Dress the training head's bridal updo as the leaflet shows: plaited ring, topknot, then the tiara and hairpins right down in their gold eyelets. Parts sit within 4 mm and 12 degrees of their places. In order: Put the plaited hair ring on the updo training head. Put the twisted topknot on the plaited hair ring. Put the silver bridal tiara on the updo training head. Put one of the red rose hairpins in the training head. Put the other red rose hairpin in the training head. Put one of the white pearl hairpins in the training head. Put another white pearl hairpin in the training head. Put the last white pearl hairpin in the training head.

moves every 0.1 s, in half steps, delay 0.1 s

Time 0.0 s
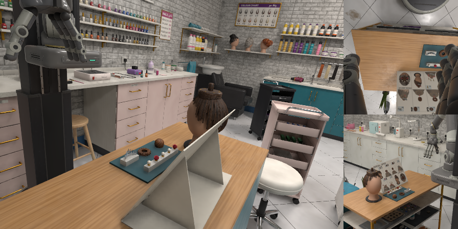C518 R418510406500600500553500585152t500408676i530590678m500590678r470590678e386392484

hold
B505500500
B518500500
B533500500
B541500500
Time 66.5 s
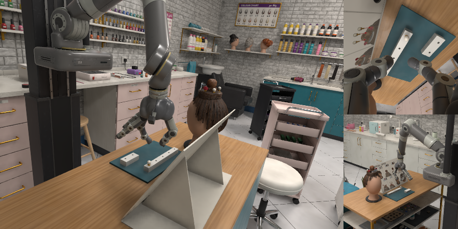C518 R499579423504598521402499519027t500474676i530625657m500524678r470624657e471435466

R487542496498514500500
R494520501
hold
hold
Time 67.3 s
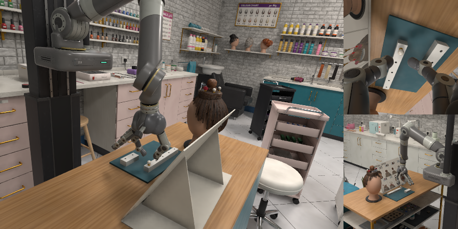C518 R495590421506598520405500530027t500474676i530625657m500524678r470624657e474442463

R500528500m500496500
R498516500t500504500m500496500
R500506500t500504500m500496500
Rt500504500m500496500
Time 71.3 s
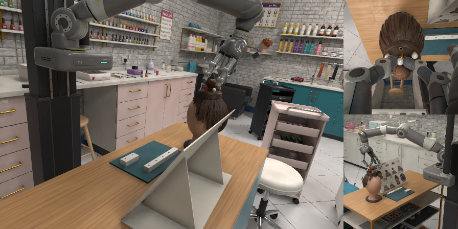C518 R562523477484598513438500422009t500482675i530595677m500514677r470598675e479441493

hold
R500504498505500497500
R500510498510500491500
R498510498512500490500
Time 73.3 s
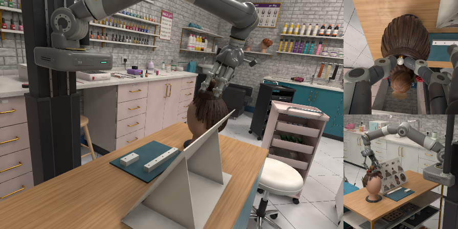C518 R562531476491597521438511422013t500480676i530595677m500516678r470598675e478438490

R505486495m500503500
R507470495t500497500i500502499m500505500r500502499
R505450497500500502500t500489500i500516491m500512500r500514492
R502434498497500504500t500481500i500517491m500520500r500520487
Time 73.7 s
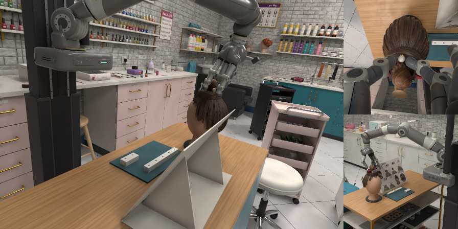C518 R564527476490597521438510422020t500477676i530595676m500521678r470599675e478439489

R494418501493498505500t500481500i500517490m500518500r500519487
R481412503493498507500i500516489r500514489
R468420507493498507500i500512491r500509493
R460438509493498505500i500510492r500506495
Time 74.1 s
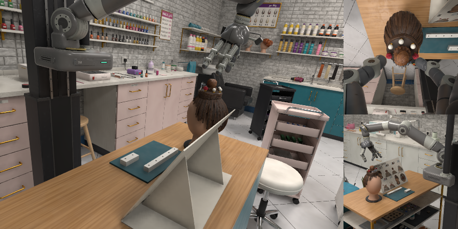C518 R561509476487598516439505421057t500459676i530617663m500540678r470620661e476435490

R462456508495498505500
R473470505i500503497
R487486502
hold
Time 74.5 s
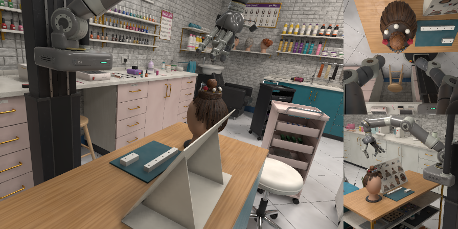C518 R554500477485598513439501421060t500457676i530623659m500541678r470625657e470426494

R498500500i500503497
Ri500504496
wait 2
Ri500505496
hold
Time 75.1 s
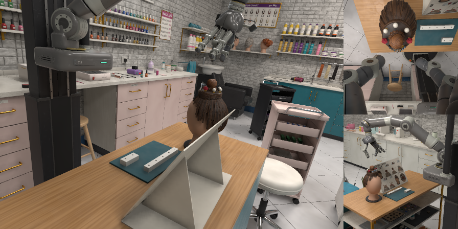C518 R554500477484598513439501420060t500457676i530622660m500541678r470625657e470426494

Ri500503497
hold
hold
hold
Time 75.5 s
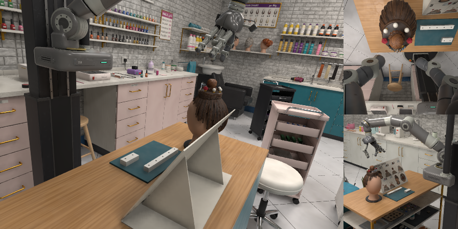C518 R554500477484598513439501420060t500457676i530625656m500541678r470625657e470426494

hold
hold
hold
hold
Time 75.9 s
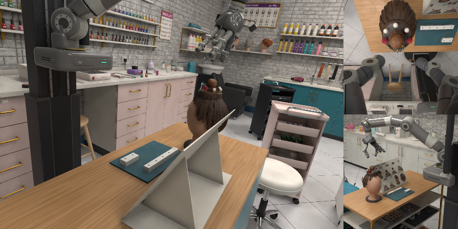C518 R554500477484598513439501420060t500457676i530625656m500541678r470625657e470426494

done
